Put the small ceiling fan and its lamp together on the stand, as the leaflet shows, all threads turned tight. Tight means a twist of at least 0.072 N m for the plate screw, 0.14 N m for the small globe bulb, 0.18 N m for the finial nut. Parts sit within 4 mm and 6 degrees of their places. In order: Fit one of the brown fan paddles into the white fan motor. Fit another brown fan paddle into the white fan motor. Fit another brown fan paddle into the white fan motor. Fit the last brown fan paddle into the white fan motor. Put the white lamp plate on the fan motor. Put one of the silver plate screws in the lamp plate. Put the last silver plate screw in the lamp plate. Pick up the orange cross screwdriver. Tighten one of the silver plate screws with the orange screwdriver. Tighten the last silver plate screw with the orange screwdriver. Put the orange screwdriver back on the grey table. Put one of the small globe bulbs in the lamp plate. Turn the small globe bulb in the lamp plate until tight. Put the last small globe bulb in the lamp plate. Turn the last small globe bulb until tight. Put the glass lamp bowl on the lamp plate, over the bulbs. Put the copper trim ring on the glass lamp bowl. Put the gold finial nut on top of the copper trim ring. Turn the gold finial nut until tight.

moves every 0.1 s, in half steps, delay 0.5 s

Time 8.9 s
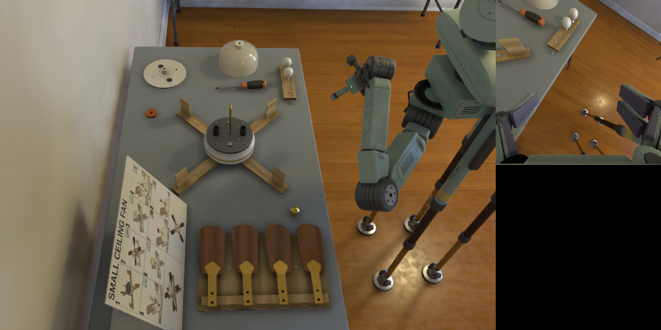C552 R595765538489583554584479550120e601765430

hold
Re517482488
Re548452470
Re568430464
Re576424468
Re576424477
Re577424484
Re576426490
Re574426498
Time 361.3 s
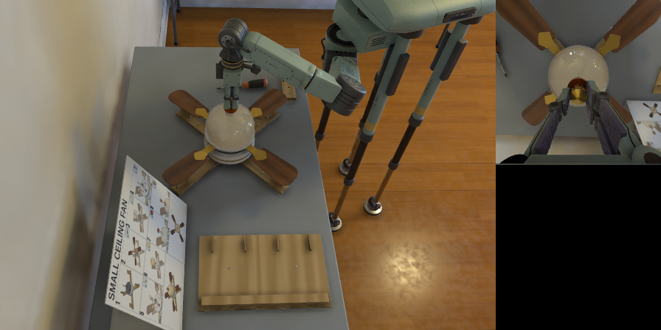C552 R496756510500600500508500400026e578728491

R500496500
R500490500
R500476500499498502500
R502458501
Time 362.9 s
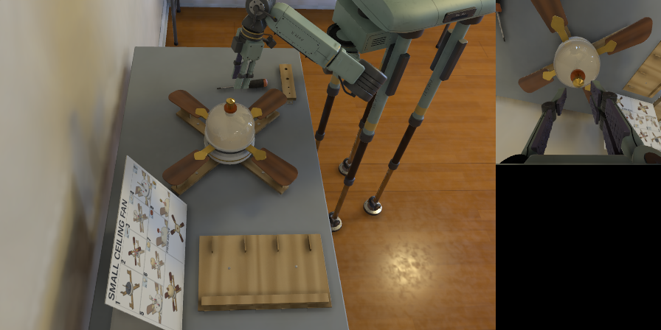C552 R502736514479597486540495409040e590717495

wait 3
R500500500499500502500
hold
R500500500500500500500
hold
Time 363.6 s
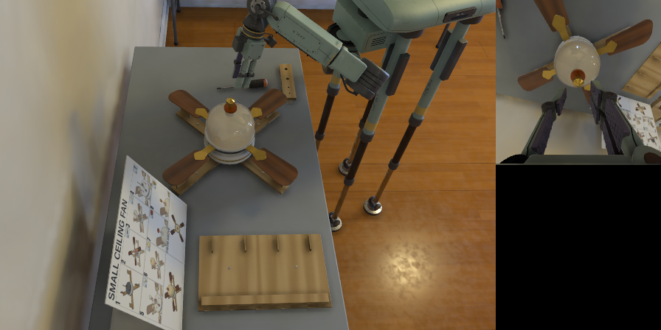C552 R502736514479597486541496409040e591716496

hold
hold
hold
hold
hold
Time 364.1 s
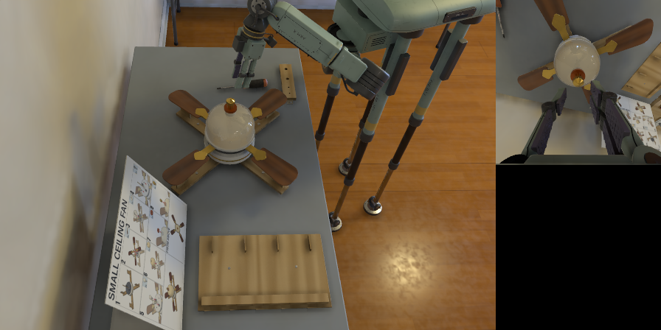C552 R502736514478597485541496409040e592716495

hold
hold
hold
hold
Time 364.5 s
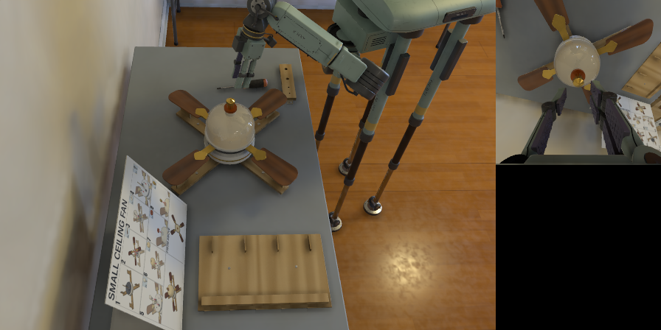C552 R502736514478597486541496409040e592716496

done
